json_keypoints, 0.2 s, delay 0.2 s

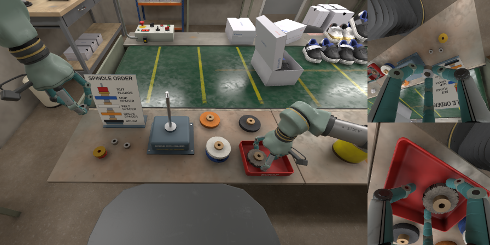R 403 -328 807, 0 0 -100, 1 100 0, 75, tips 0 -38 146, 45 21 147, -44 22 147. L 430 293 1063, 0 -17 -99, 0 99 -17, 19, tips 0 17 145, 17 -10 145, -14 -8 144. Base. Head 0 50. Camera 102 0 1385, 64 0 -77, 0 -100 0
{"right": {"points": [403.2, -328.0, 926.5, 402.2, -375.0, 806.3, 403.4, -280.1, 806.7], "thumb": [0.0, -37.6, 145.6], "index": [44.9, 21.5, 146.7], "middle": [-43.8, 21.6, 146.8]}, "left": {"points": [429.9, 313.0, 1181.6, 430.1, 312.2, 1060.0, 430.3, 273.9, 1066.5], "thumb": [0.0, 16.6, 144.6], "index": [16.6, -10.1, 145.0], "middle": [-14.0, -8.3, 144.4]}, "base": [0.0, 0.0, 0.000], "head": [0.000, 0.873]}

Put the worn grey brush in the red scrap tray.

{"right": {"points": [403.2, -327.9, 926.1, 402.1, -387.4, 806.0, 403.6, -268.0, 806.2], "thumb": [0.0, -56.6, 146.6], "index": [50.0, 29.8, 146.7], "middle": [-50.7, 29.8, 146.8]}, "left": {"points": [430.0, 313.1, 1181.7, 430.2, 304.8, 1061.4, 430.3, 281.3, 1065.4], "thumb": [1.0, 12.6, 143.4], "index": [-5.9, -1.7, 131.4], "middle": [4.4, -6.2, 135.3]}, "base": [-0.1, 0.0, 0.000], "head": [0.000, 0.871]}
